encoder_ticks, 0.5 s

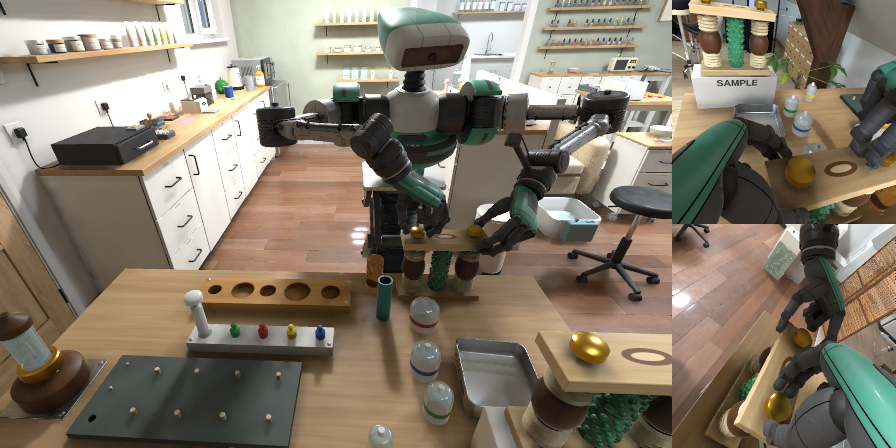R joints 105 36 -88 83 120 -70 -46, 531 -51 173, 1 -1 -100, 1 100 -1, 31, tips 15 24 124, 23 70 125, 6 69 125, -10 40 66, -21 39 60. L joints 113 61 -110 115 78 -26 78, 535 76 152, -1 -71 -71, -100 1 0, 52, tips 15 -12 125, 24 -80 125, 7 -80 126, -10 -43 56, -22 -42 51. Torso joints 237. Base. Camera 1111 -194 530, -86 -4 -51, -3 100 -2
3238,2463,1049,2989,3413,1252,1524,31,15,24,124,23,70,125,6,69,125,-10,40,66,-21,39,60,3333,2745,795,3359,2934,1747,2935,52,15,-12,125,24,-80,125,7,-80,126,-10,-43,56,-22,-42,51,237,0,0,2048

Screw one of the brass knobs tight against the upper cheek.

3239,2466,1049,2993,3412,1251,1526,9,16,38,122,23,60,124,6,60,123,-10,40,64,-21,39,58,3333,2745,796,3359,2933,1747,2935,37,17,-42,119,23,-64,122,5,-65,122,-10,-44,56,-22,-42,51,237,0,0,2048
